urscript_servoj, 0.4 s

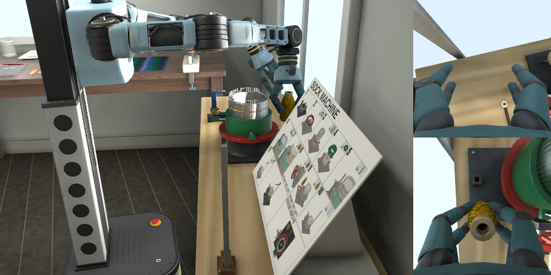R joints 93 16 -108 51 -91 94 44, 592 -217 855, -8 -34 -94, -99 17 2, 21, tips 19 -19 130, 19 18 130, -19 22 131, -19 -21 130. L joints 72 13 -73 76 -129 72 -53, 622 -18 875, 48 -21 -85, -39 -92 1, 100, tips 19 58 131, 19 -58 131, -19 -58 131, -19 58 131. Torso joints 623. Base. Camera 170 -1356 1321, 13 90 -42, 99 -16 -4
servoj([1.6252, 0.2707, -1.8862, 0.8859, -1.5824, 1.6338, 0.7666]) # right
rq_move(207) # right
set_thumb([0.019, -0.019, 0.130]) # right
set_index([0.019, 0.018, 0.130]) # right
set_middle([-0.019, 0.022, 0.131]) # right
set_ring([-0.019, -0.021, 0.130]) # right
servoj([1.2567, 0.2291, -1.2731, 1.3192, -2.2457, 1.2526, -0.9207]) # left
rq_move(26) # left
set_thumb([0.019, 0.058, 0.131]) # left
set_index([0.019, -0.058, 0.131]) # left
set_middle([-0.019, -0.058, 0.131]) # left
set_ring([-0.019, 0.058, 0.131]) # left
set_torso([0.623])
set_base([0.000, 0.000, 0.0000])

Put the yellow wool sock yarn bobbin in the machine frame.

servoj([1.6112, 0.2862, -1.8802, 0.8964, -1.5797, 1.6063, 0.7630]) # right
rq_move(243) # right
set_thumb([0.018, -0.006, 0.126]) # right
set_index([0.021, -0.004, 0.120]) # right
set_middle([-0.017, -0.008, 0.116]) # right
set_ring([-0.017, 0.007, 0.116]) # right
servoj([1.2566, 0.2290, -1.2730, 1.3179, -2.2454, 1.2521, -0.9216]) # left
rq_move(27) # left
set_thumb([0.019, 0.058, 0.132]) # left
set_base([0.000, 0.000, 0.0002])
